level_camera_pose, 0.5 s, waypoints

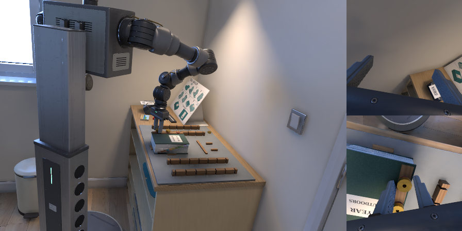R -19 558 1331, 0 100 0, -63 0 77, 33. L -436 218 1810, 19 49 85, 98 -2 -21, 110. Base. Camera 652, 4 33 94, 99 -12 0
R495639583500600500437500577033 L391554703519549585598498479110 B500500500

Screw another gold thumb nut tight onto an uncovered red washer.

R495639583500600500489500599000
